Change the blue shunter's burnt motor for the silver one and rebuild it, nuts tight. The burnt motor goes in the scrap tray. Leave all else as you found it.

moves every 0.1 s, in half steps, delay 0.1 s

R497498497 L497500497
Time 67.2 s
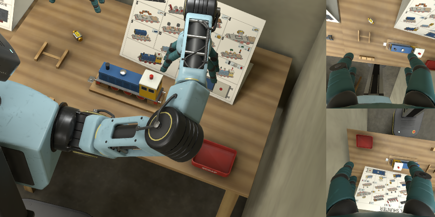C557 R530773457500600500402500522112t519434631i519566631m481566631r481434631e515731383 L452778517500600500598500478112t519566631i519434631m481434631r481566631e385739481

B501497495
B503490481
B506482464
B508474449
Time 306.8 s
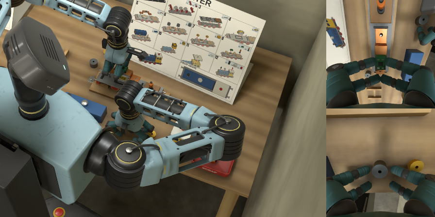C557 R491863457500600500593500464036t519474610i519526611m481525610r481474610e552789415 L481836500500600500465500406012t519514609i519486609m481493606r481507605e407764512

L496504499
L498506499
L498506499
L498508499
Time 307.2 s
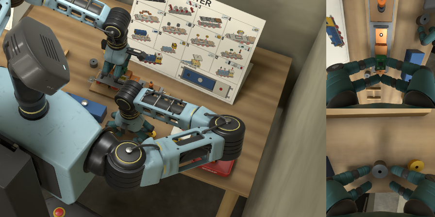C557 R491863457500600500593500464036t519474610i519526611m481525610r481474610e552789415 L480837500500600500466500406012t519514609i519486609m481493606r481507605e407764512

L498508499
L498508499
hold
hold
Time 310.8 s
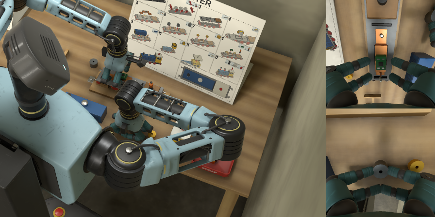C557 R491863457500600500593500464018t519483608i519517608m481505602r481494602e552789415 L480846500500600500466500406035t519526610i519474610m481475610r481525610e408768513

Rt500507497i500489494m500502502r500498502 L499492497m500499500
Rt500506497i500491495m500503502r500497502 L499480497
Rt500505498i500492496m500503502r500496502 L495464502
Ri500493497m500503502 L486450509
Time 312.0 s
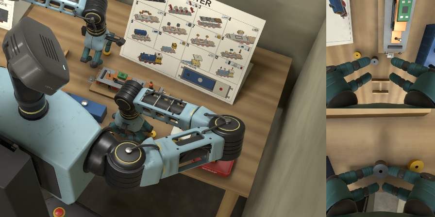C557 R491863457501600500593500464020t519482609i519518609m481510605r481490605e552789415 L461843518500600500465500406035t519526610i519474610m481474610r481526610e386767515

R500462500500496500500 L460540536
R502446501500490500500i500492495m500501500r500499500 L474534522
R506432511500468500500t500505498i500492496m500502501r500498501 L485524511
R511422526500436500500i500493496
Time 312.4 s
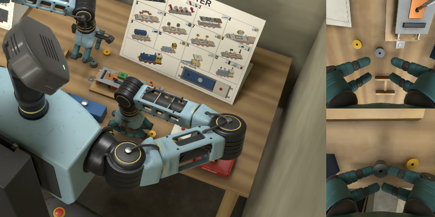C557 R491857458500600500594500467020t519482609i519518609m481509605r481490605e553786415 L455849524500600500465500406035t519526610i519474610m481474610r481526610e383770515

R517418545498408499500e501448513
R521422562498390499500t500505497e496450520
R524430576498382499500e488458530
R523438589499378502500e480470540
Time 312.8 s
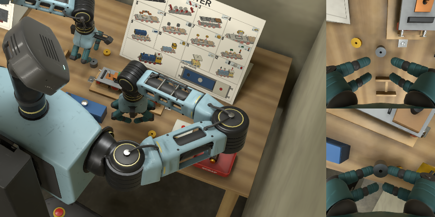C557 R494846464501600500600499508020t519482609i519518609m481511606r481489606e553780417 L454851525500600501465500406035t519526610i519474610m481474610r481526610e382770515

R523448595499378502500e474474545
R519456600502380501500
R517468595502394501500
R513478582502414501500
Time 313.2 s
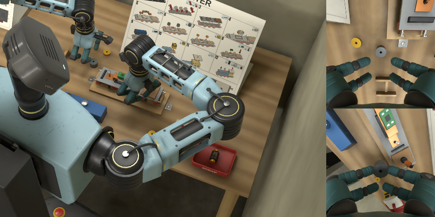C557 R497837479500600499572501569020t519482609i519518609m481511606r481489606e550775423 L454851525500600501465501406035t519526610i519474610m481474610r481526610e382770515

R509492566502438501500
R506504545503460499500
R504510527
hold
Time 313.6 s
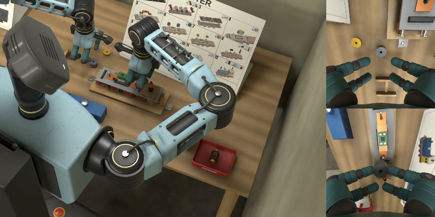C557 R499835492500600499538501593020t519482609i519518609m481511606r481489606e544775430 L454851525500600501465501406035t519526610i519474610m481474610r481526610e382770515

hold
hold
hold
hold
hold
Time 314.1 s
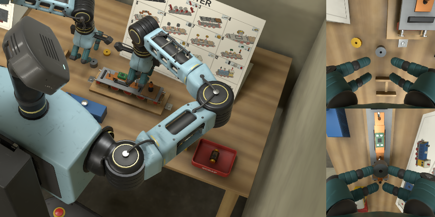C557 R499836493500600500536500593020t519482609i519518609m481511606r481489606e544776431 L454851525500600501465500406035t519526610i519474610m481474610r481526610e382770515

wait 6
R497510497 L501512496
R495522496 L501528496498500499500
R495528496 L501546496
R497528497 L501556498
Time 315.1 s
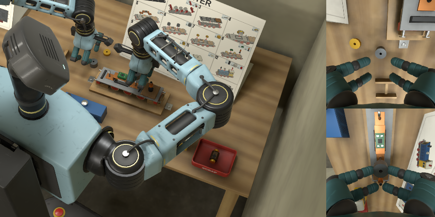C557 R499839493500600500536500593020t519482609i519518609m481511606r481489606e544777431 L454854525500600500465500406035t519526610i519474610m481474610r481526610e383772515

L499554497
R499510497 L499542497
R499504497 L499526497
R499504497
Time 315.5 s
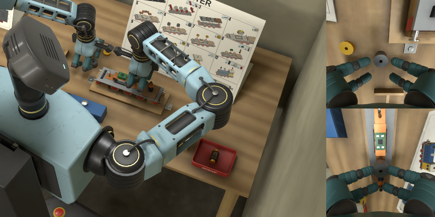C557 R499841493500600500536500593020t519482609i519518609m481511606r481489606e544778431 L454862525500600499465499406035t519526610i519474610m481474610r481526610e385776516

R499506497
R499506497
hold
R499502497
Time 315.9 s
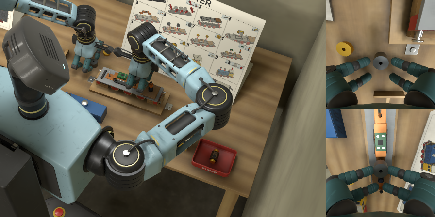C557 R499842493500600500536500593020t519482609i519518609m481511606r481489606e544779431 L454863525500600500465500406035t519526610i519474610m481474610r481526610e385776516

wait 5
R501498498
hold
hold
R499506497
R499514497
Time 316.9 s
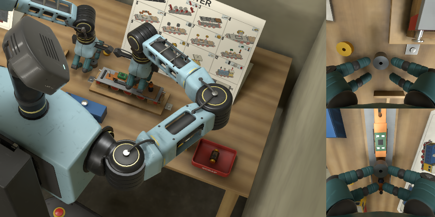C557 R499842493500600500536500593020t519482609i519518609m481511606r481489606e544779431 L454863525500600500465500406035t519526610i519474610m481474610r481526610e385776516

R499520497
R501522498
R501522498
R499522497
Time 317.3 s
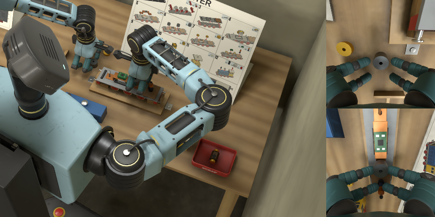C557 R499846493500600500536500593020t519482609i519518609m481511606r481489606e544781431 L454863525500600500465500406035t519526610i519474610m481474610r481526610e385776516

R499518497
R499512497e496502505
R501506498e499496502
Le504494500
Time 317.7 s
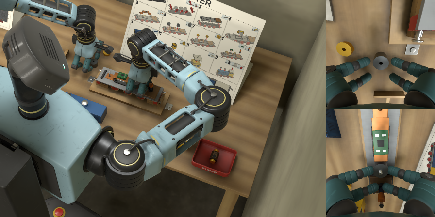C557 R499849493500600500536500593020t519482609i519518609m481511606r481489606e543781431 L454863525500600500465500406035t519526610i519474610m481474610r481526610e385776516

hold
hold
hold
hold
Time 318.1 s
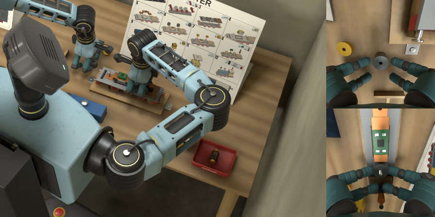C557 R499849493500600500536500593020t519482609i519518609m481511606r481489606e543781431 L454863525500600500465500406035t519526610i519474610m481474610r481526610e385775516

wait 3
R499500497t500503499i500496498 Lt500490499i500510499m500510499r500490499
Rt500499500i500499500 Lt500495498i500507497m500507497r500493497
Rt500498500i500502500m500502500r500498500 Lt500498499i500502499m500502499r500498499
Rt500496500i500504500m500505500r500495500 Lt500498499i500504498m500503498r500497498
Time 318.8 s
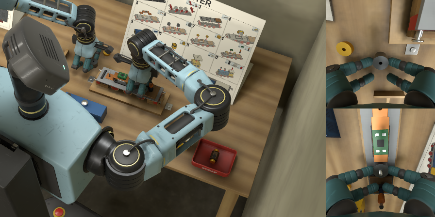C557 R499849493500600500536500593022t519481609i519519610m481511606r481488606e543781431 L454863525500600500465500406024t519521609i519480609m481480609r481520609e385775516

Rt500493501i500508501m500512502r500489502 Lt500490495i500513492m500513493r500487493
Rt500493501m500511503r500489503 Lt500484489i500521483m500521484r500479484
Rt500497500i500503500m500509503r500491503 Lt500484487i500522480m500521482r500479482
Rm500505502 Lt500487490i500520483m500511492r500490492
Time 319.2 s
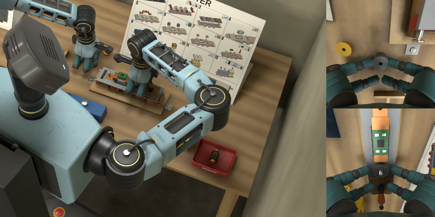C557 R499849493500600500536500593036t519474610i519526610m481522609r481478608e543781431 L454863525500600500465500406018t519517607i519483608m481495600r481505600e385775516

Rm500503501r500497501 Lt500488493i500519486m500505499r500496499
Lt500490495i500517489m500502501r500498501
R501492498 Lt500491496i500515492m500500502r500500502
R501480498 Lt500492496i500513493m500499501r500501501
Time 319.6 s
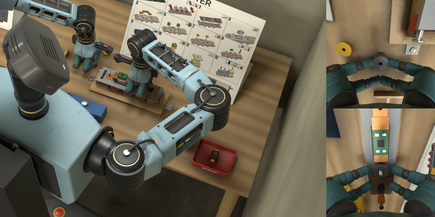C557 R499849493500600500536500593035t519475610i519526610m481525609r481475609e543781431 L454863525500600500465500406019t519517608i519482608m481494603r481506603e385775516

R501466498 Lt500493497i500511494m500498502r500502502
R499452497 Lt500494498i500509495m500497502r500503502
R503440488 Lt500495498i500508495m500496502r500504502
R508428473 Lt500495498i500507496m500496502r500504502
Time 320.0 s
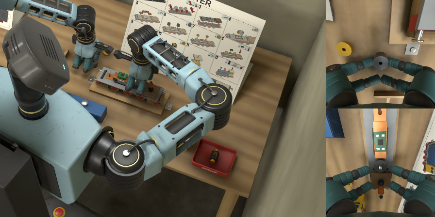C557 R499842492500600500536500593035t519475610i519526610m481525609r481475609e544778431 L454863525500600500465500406019t519518609i519482609m481491605r481509605e385775516

R519436447 Lt500496498i500506497m500496502r500504502
R530460417 Lm500498501r500502501
R539492395 Lt500495497i500508496m500500499r500499500
R543522384 Lt500494497i500509495m500502499r500498499
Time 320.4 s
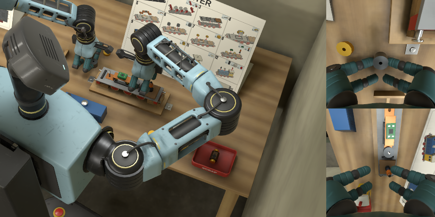C557 R503835482500600501536499593035t519475610i519525610m481525609r481475609e551775421 L454863525500600500465500406020t519518609i519482609m481488606r481512606e385775516

R543542384 L501492498i500510494m500503498r500497498
R539552389e538514399 L501478498m500502499
R534552402 L501458496i500509495r500499500
R526546418 L502438494m500499501r500501501
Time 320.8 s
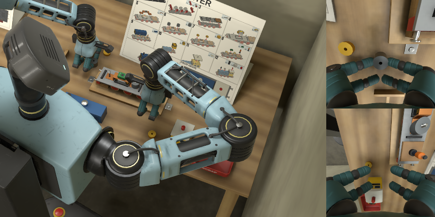C557 R510842464500600501536499593035t519475610i519525610m481525609r481475609e558777405 L455860525500600500465500406020t519518609i519482609m481490605r481509605e385774516

R518536438 L510420480t500495497i500508495
R513526456 L524406462i500508496m500498501r500502501
R509518471 L539402438500502500500t500495498i500507496
R505510483 L552408422
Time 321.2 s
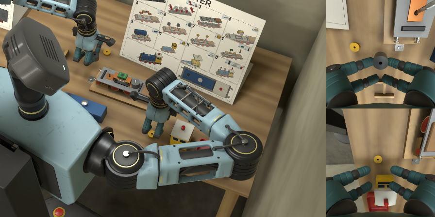C557 R513847457500600501536500593035t519475610i519525610m481525609r481475609e559779397 L457848521500600500465500406020t519518609i519482609m481489606r481511606e384770515

L554426416
L550446423t500495497i500508495e553470495
L540468436
L529484453
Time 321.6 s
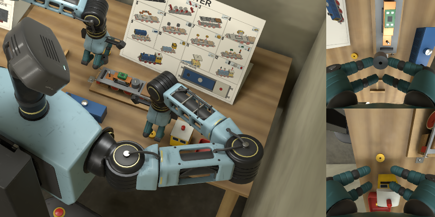C557 R513848455500600500536500593035t519475610i519525610m481525609r481475609e559779395 L467836508500600500464500407020t519518609i519482609m481488606r481511606e392763514

L519496469
hold
hold
hold
